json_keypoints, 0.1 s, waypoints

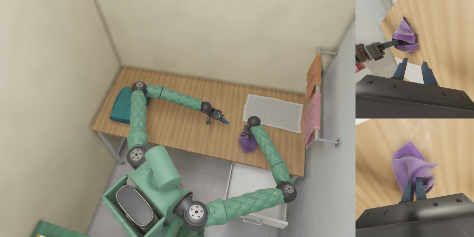R 814 -76 914, -1 2 -100, -44 90 2, 8. L 764 116 967, 34 -66 -67, 11 74 -67, 38. Base. Camera -103 -501 2698, 31 44 -84, 72 -69 -10
{"right": {"points": [815.4, -77.7, 1033.7, 820.2, -88.4, 913.4, 807.9, -63.0, 914.0]}, "left": {"points": [722.9, 195.0, 1047.6, 767.4, 137.5, 948.0, 761.0, 95.0, 986.3]}, "base": [0.0, 0.0, 0.000]}

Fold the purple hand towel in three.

{"right": {"points": [817.9, -84.8, 1034.6, 820.1, -88.6, 914.1, 809.0, -66.1, 915.8]}, "left": {"points": [720.3, 195.2, 1039.9, 760.3, 134.5, 940.2, 769.3, 97.1, 983.1]}, "base": [0.0, 0.0, 0.001]}
